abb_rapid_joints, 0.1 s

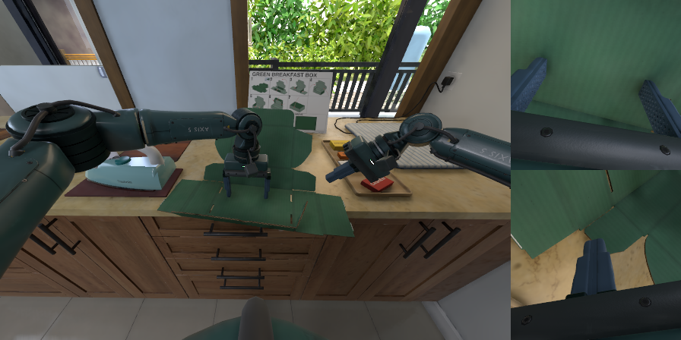R joints 88 65 -83 100 -63 64 -133, 494 -213 968, 19 63 -75, 22 72 66, 0. L joints 101 14 -102 80 -74 85 -120, 485 25 915, -6 0 -100, 6 100 0, 99. Torso joints 324. Base. Head 0 36. Camera 115 0 1268, 81 0 -59, 0 -100 0
T_ROB_R: MoveAbsJ [88.0,64.6,-82.9,100.0,-63.2,63.5,-132.6], vmax, fine, tool0;
T_ROB_R: g_MoveTo 0.0;
T_ROB_L: MoveAbsJ [101.5,13.6,-102.3,79.6,-74.1,84.6,-119.8], vmax, fine, tool0;
T_ROB_L: g_MoveTo 99.5;
Set_torso [323.8];
Set_base [0.0,0.0,0.0];
Set_head [0.1,36.0];

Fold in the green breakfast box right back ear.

T_ROB_R: MoveAbsJ [82.7,58.7,-82.1,89.2,-60.0,61.2,-142.1], vmax, fine, tool0;
T_ROB_L: MoveAbsJ [100.5,13.1,-103.1,79.4,-74.3,84.3,-119.7], vmax, fine, tool0;
T_ROB_L: g_MoveTo 100.1;
Set_base [-0.1,0.0,0.0];
